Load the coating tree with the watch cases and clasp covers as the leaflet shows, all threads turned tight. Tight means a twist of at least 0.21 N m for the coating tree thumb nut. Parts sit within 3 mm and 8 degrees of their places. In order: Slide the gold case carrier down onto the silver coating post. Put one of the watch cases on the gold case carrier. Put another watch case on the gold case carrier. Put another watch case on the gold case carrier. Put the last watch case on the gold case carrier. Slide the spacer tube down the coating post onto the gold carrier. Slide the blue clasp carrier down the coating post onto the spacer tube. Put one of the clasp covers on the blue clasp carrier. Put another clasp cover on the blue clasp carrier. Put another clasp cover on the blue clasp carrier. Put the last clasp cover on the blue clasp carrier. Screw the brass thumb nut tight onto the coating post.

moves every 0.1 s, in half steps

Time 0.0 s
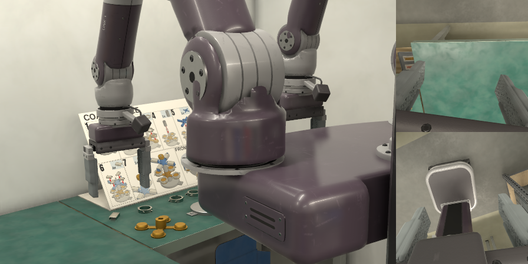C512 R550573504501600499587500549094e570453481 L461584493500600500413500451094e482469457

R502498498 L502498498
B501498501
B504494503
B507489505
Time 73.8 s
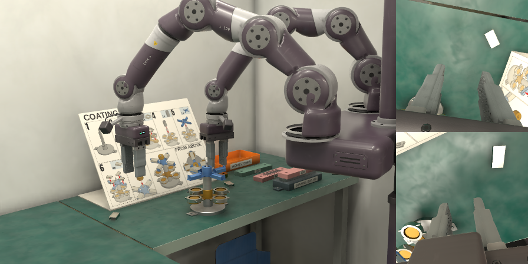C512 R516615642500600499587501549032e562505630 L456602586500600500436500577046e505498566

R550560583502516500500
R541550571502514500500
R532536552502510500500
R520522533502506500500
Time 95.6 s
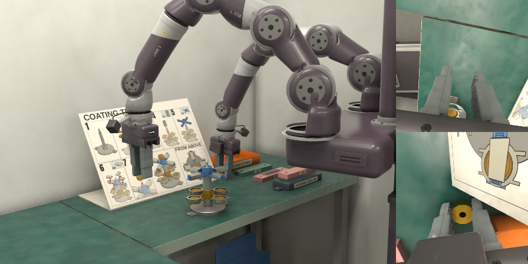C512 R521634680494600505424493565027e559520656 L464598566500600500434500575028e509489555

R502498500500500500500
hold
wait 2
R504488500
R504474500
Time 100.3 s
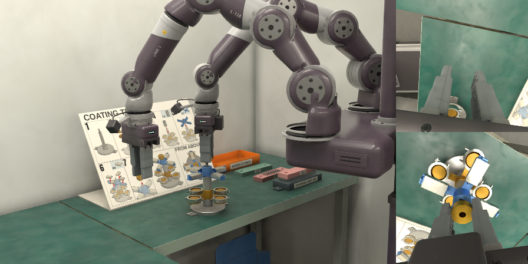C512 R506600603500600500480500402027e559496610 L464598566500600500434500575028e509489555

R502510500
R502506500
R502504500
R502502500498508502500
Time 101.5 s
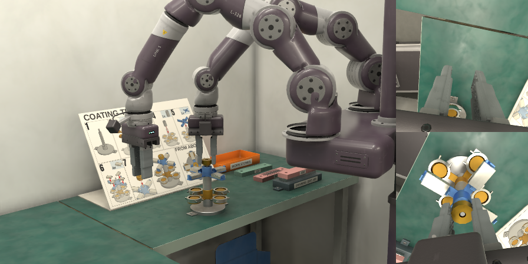C512 R506602603501600501401501517027e558498609 L464598566500600500434500575028e509489555

R500502500498612502500
R500502500498612504500
R500500500498614504500
R500500500498614502500
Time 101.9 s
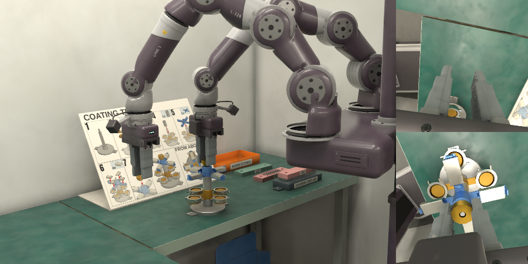C512 R506602603501600500448500585027e558498609 L464598566500600500434500575028e509489555

R502500500498614502500
R502500500498614502500
R502500500498612502500
R502500500500612502500
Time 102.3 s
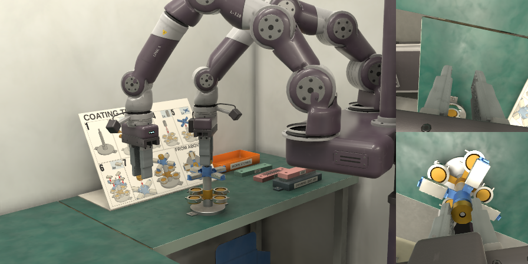C512 R506602603501600500531499595027e558498610 L464598566500600500434500575028e509489555

R502500500500612502500
R502500500498612502500
R502500500498612502500
R502500500498614502500
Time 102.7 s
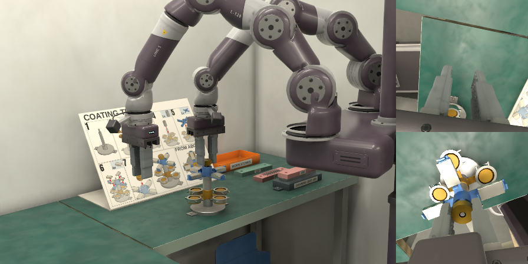C512 R506602603501600500592499538027e558498610 L464598566500600500434500575028e509489555

R502500500498612502500
R502500500498612502500
R502500500498612502500
R502500500498612502500
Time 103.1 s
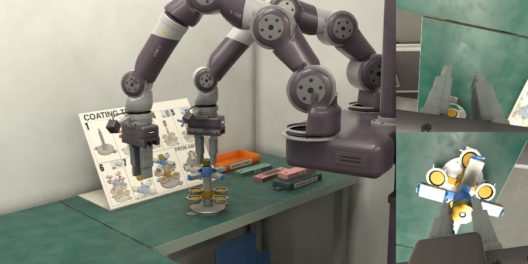C512 R506602603501600500589499455027e558498610 L464598566500600500434500575028e509489555

R502500500498612502500
R502500498500606502500
R502500500500578502500
R502500500500546502510
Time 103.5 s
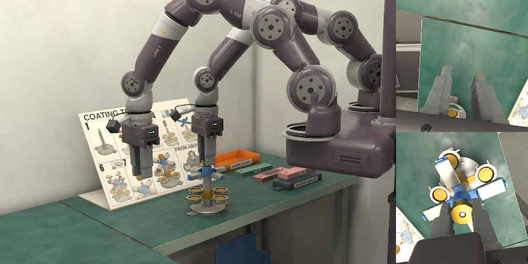C512 R506602603501600500541499409027e558498610 L464598566500600500434500575028e509489555

R502500500500520502500
hold
hold
hold
hold
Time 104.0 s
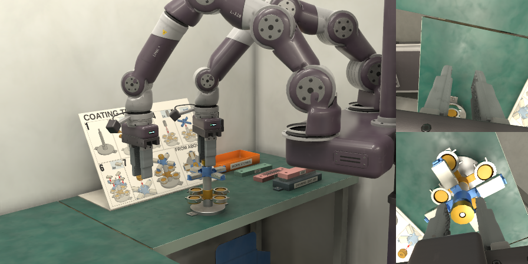C512 R506602603500600500536500407037e558498610 L464598566500600500434500575028e509489555

R502500500500454500500
R502500500500410500500
R502498502500394500500
R502496502502392500500
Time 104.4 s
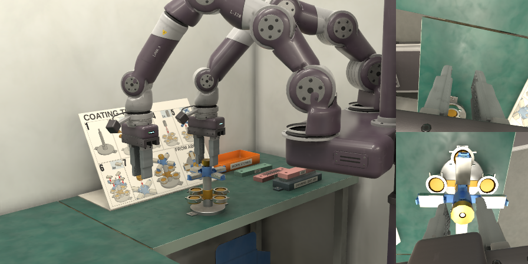C512 R506602603501600500586499448037e558498610 L464598566500600500434500575028e509489555

R502498500502392502500
R502498500500394500500
R502498500500392500500
R502498500500392500500
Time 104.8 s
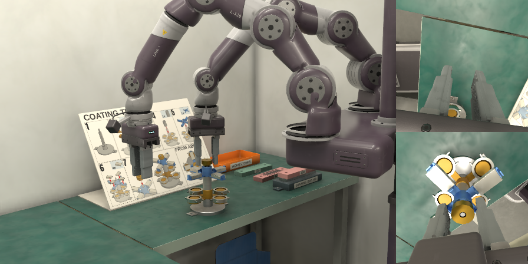C512 R506602603500600500596500528037e558498610 L464598566500600500434500575028e509489555

R502498500502394500500
R502498500502394500500
R502498500500392500500
R502498500500392500500
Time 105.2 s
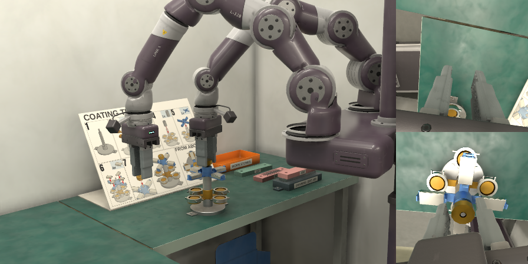C512 R506602603500600500545500590037e558498610 L464598566500600500434500575028e509489555

R502498502502392500500
R502498500502392500500
R504500500500394500500
R504500500500394500500
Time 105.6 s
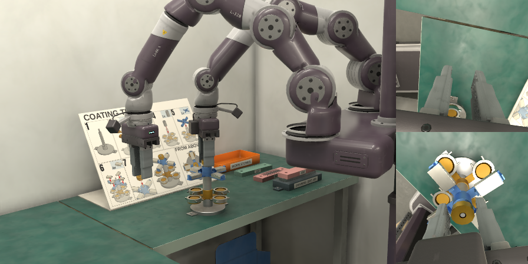C512 R506602603500600500465500593037e558498610 L464598566500600500434500575028e509489555

R502498500502392500500
R502498500502392500500
R502498500500392500500
R504498502500394500500
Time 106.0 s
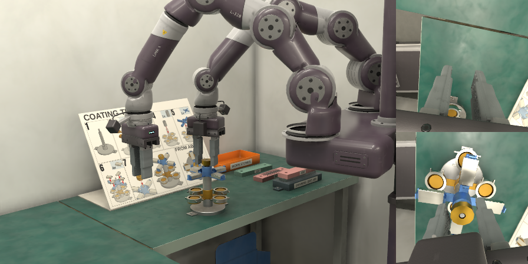C512 R506602603500600500407500537037e558499610 L464598566500600500434500575028e509489555

R504498502502392502500
R502498500502392502500
R502498500502392500500
R502498500500392500500
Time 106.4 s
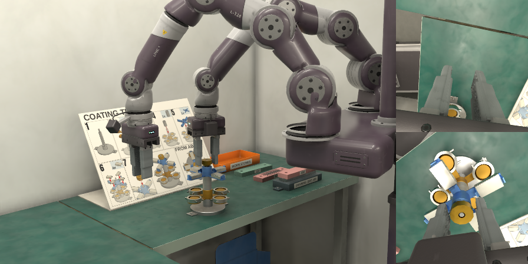C512 R506602603500600500410500456037e558498609 L464598566500600500434500575028e509489555

R502498500500394500500
R504498502502398500500
R504498502502426500500
R502498500500456500463
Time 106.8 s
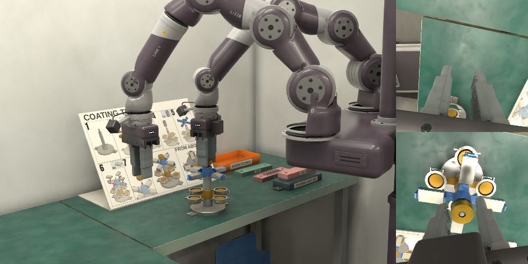C512 R506602603500600500455500411037e558498610 L464598566500600500434500575028e509489555

R502498500500480500500
hold
hold
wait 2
R502498500498546502500
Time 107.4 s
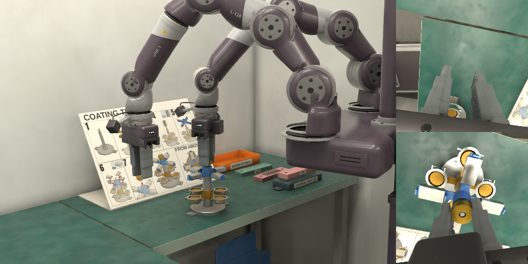C512 R506602603500600500459500409027e558499610 L464598566500600500434500575028e509489555

R502498500498592502500
R502498500498606500500
R502498500498606502500
R502498500498606502500
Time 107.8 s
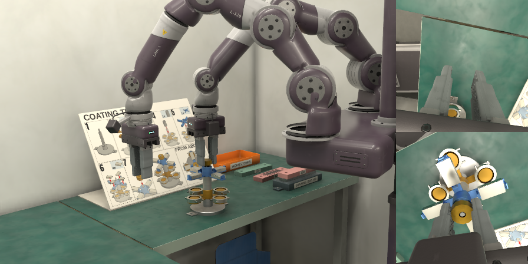C512 R506602603500600500408500461027e558499610 L464598566500600500434500575028e509489555

R502498500498608502500
R502498500498608502500
R502498500498608502500
R502498500500608502500
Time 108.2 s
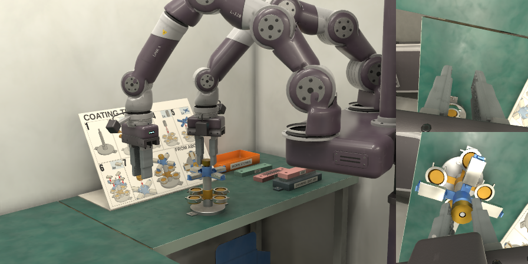C512 R506602603500600500409500542027e558499610 L464598566500600500434500575028e509489555

R502498500500608502500
R502498500498608502500
R502498500498608502500
R502498500500608500500
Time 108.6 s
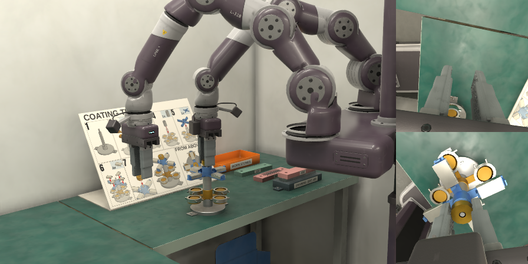C512 R506602603500600500469500595027e558499609 L464598566500600500434500575028e509489555

R502498500498608500500
R502498500498608502500
R502498500498608502500
R502498500498608502500
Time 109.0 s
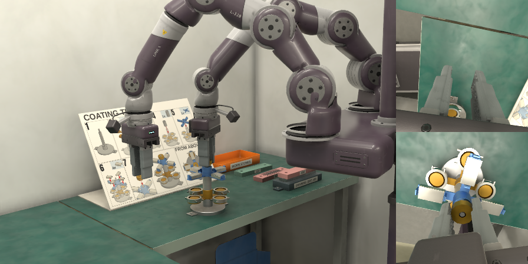C512 R506602603501600501550499587027e558499609 L464598566500600500434500575028e509489555

R502498500498606502500
R502498500498608502500
R502498500498608502500
R502498500498608502500
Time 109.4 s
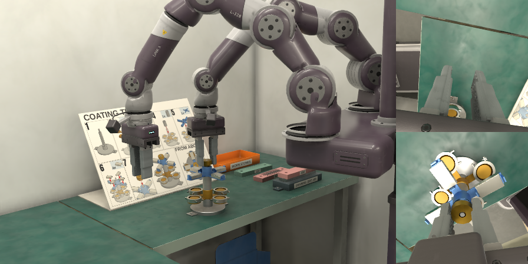C512 R506602603501600500597499523027e558499610 L464598566500600500434500575028e509489555

R502498500498608502500
R502498500498608502500
R502498500500606502500
R502498500500608502500
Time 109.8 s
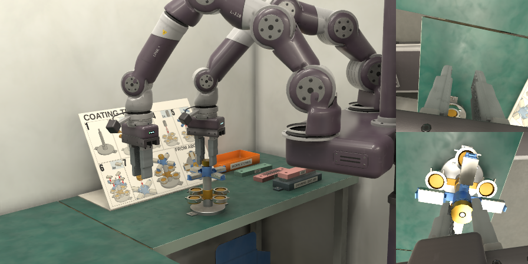C512 R506602603501600500583499444027e558499610 L464598566500600500434500575028e509489555

R502498500500602502500
R502498500500576502500
R502498500500544502510
R502498500500520502500
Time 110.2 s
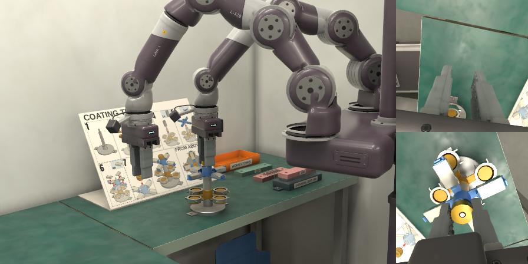C512 R506602603501600500538499408037e558499610 L464598566500600500434500575028e509489555

hold
hold
hold
hold
R502498500500454500500
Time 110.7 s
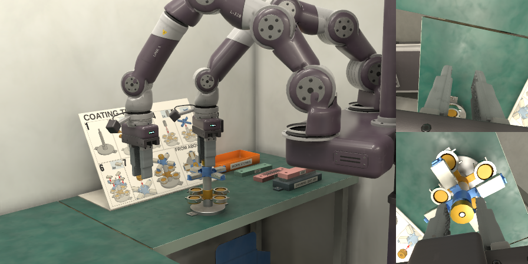C512 R506602603500600500536500407037e558499610 L464598566500600500434500575028e509489555

R502498500500408500500
R502498500502394500500
R502498502502394500500
R504498502500392500500
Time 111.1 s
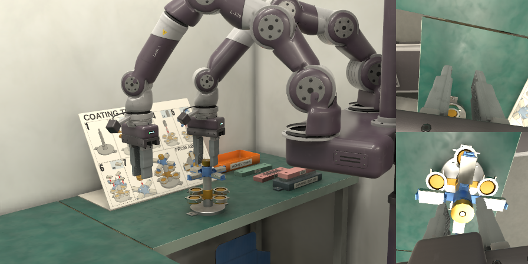C512 R506602603500600500590500457037e558499610 L464598566500600500434500575028e509489555

R504498500500392500500
R502498500500392500500
R502498500500394500500
R502498502502394500500
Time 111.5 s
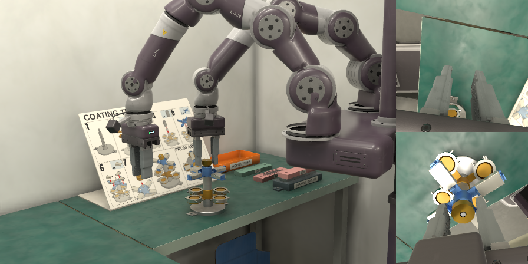C512 R506602603500600500593500537037e558499610 L464598566500600500434500575028e509489555

R504498500502392500500
R504498500500392500500
R502498502500392500500
R502498502502394500500
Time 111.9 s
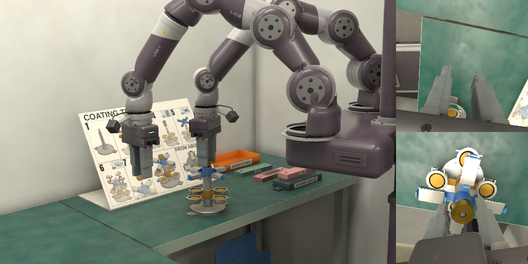C512 R506602603500600500535500594037e558499610 L464598566500600500434500575028e509489555

R502498500502392500500
R502498500500392500500
R502498500500394500500
R504498500502392500500
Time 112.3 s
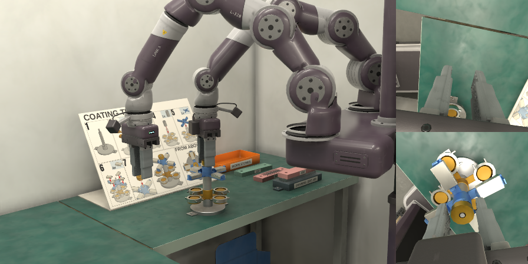C512 R506602603500600500456500590037e558499610 L464598566500600500434500575028e509489555

R504498500502392500500
R502498500500394500500
R502500502500392500500
R502500502502392500500
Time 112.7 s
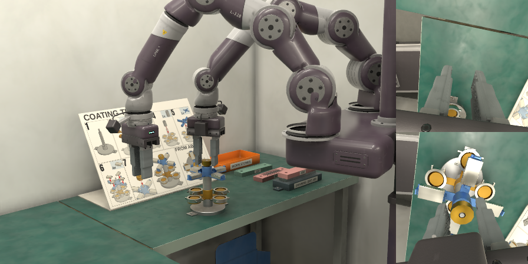C512 R506602603500600500404500527037e558499610 L464598566500600500434500575028e509489555

R502498500502394500500
R502496500500394500500
R504498500500392500500
R504498500500392502500
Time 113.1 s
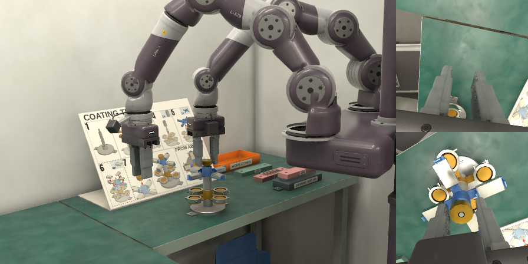C512 R506602603500600500414500448037e558499610 L464598566500600500434500575028e509489555

R502498500500398502500
R502498502500426500500
R502498502500456500463
R502498500500480500500
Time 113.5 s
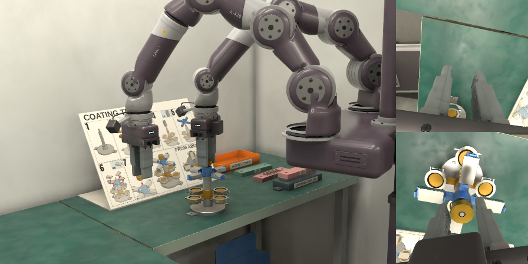C512 R506602603500600500457500410028e558499610 L464598566500600500434500575028e509489555

hold
hold
hold
hold
R504498500500546502500
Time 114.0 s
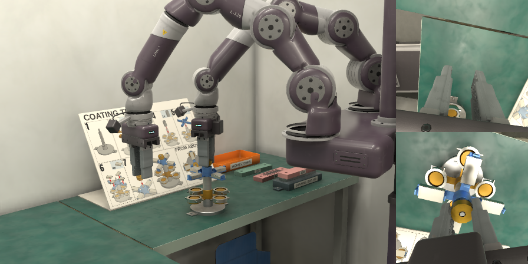C512 R506602603500600500455500411027e558499610 L464598566500600500434500575028e509489555

R502498500500592502500
R502498500498606500500
R502498498498608500500
R502498498498610500500
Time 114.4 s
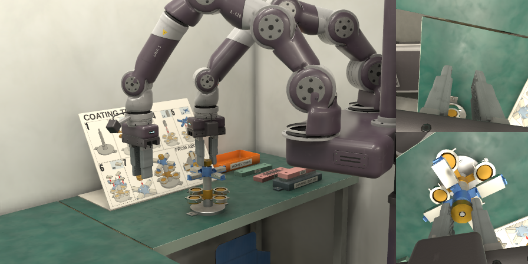C512 R506602603500600500404500471027e558499610 L464598566500600500434500575028e509489555

R502498498498608502500
R502498498498608502500
R502498498498608502500
R502498498498610502500
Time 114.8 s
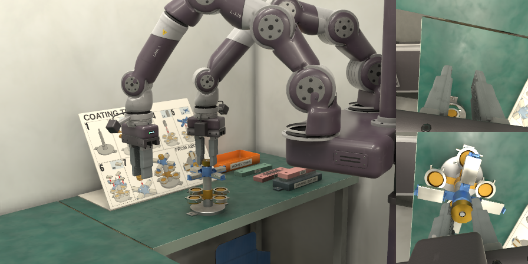C512 R506602603501600501414500551027e558499609 L464598566500600500434500575028e509489555

R500498498498610502500
R500498498498608502500
R500498498498608502500
R500498498498608504500
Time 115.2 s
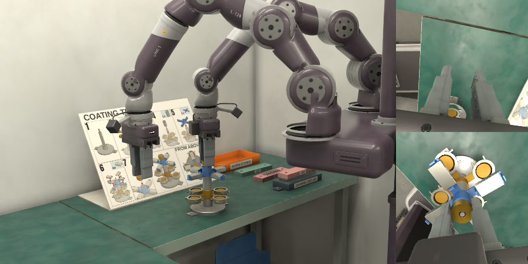C512 R506602603501600501479500598027e558499609 L464598566500600500434500575028e509489555

R500498500498608504500
R500498500498610502500
R500498500498608502500
R500498500498608502500
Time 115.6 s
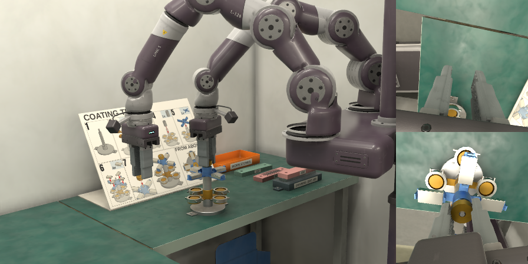C512 R506602603501600500558499581027e558499610 L464598566500600500434500575028e509489555

R500498500498608502500
R500498500498608502500
R500498500498608502500
R500498500498608502500
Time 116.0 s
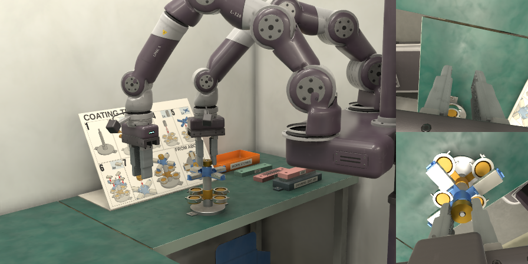C512 R506602603501600500599499512027e558499610 L464598566500600500434500575028e509489555

R500498502500608502500
R502498502500608502500
R502498502500608502500
R502498502500608502500
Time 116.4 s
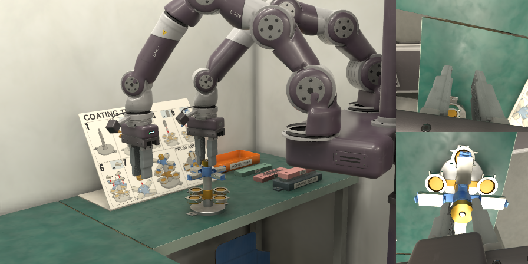C512 R506603603501600500576499435027e558499610 L463598566500600500434500575028e509489555

R502498500500602502500
R502498500500574502500
R502498500500544502510
R502498500500520502500
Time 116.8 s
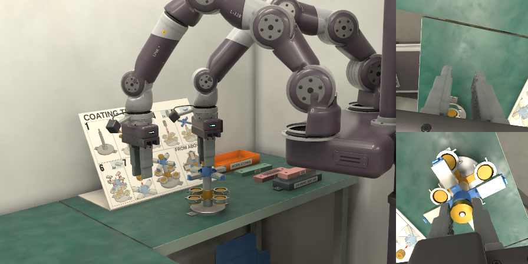C512 R506603603501600499536499407037e558499610 L464598566500600500434500575028e509489555

R502498500500506502500
hold
hold
hold
R504498502500452502500
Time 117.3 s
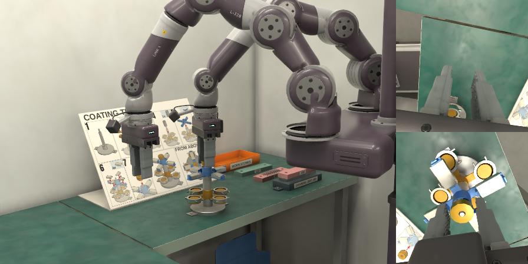C512 R506603603500600500540499408037e558499610 L464598566500600500434500575028e509489555

R504498500502406502500
R502498500502394500500
R502498500500392500500e492498501 Le500502500
R502498502500392500500
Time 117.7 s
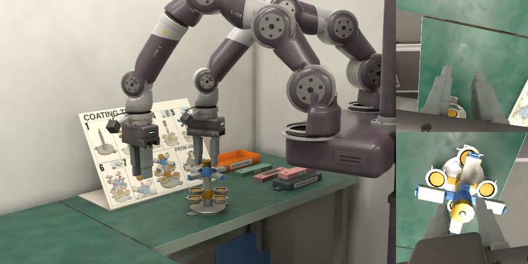C512 R506602603500600500594500466037e558499610 L463598566500600500434500575028e509489555

R504500502502392500500
R504498500502390500500
R502498500500390500500
R502498500500392500500
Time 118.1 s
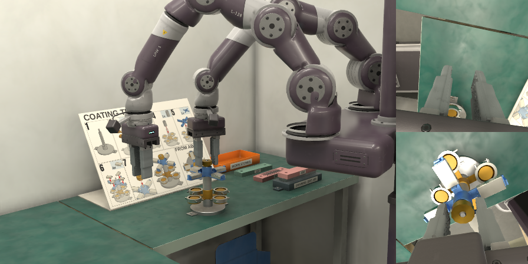C512 R506603603500600500588500548037e558499610 L464598566500600500434500575028e509489555

R502498502502392500500
R502498500502392500500
R502498500500392500500
R504498500500392500500
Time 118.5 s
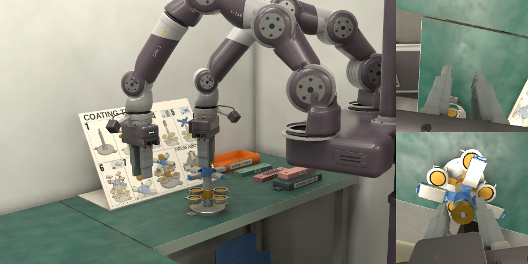C512 R506603603500600500524500597037e558499609 L464598566500600500434500575028e509489555

R504498502502392500500
R502498500502392500500
R502498500502392500500
R502498500502392500500
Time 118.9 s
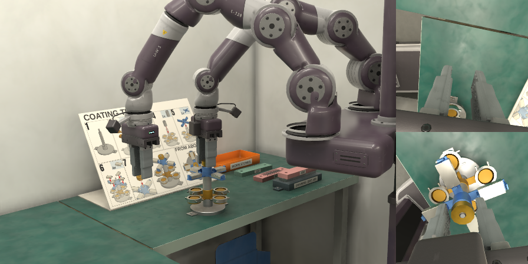C512 R506603603500600500444500583037e558499609 L464598566500600500434500575028e509489555

R502498502500392500500
R502498502500392500500
R504498500502392500500
R504498500502390500500
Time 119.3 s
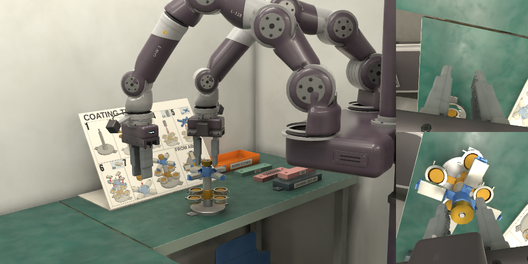C512 R506603603500600500401500514037e558499609 L464598566500600500434500575028e509489555

R502498500500396500500
R502498500500426500500
R502498500500456502463
R502498500500480502500
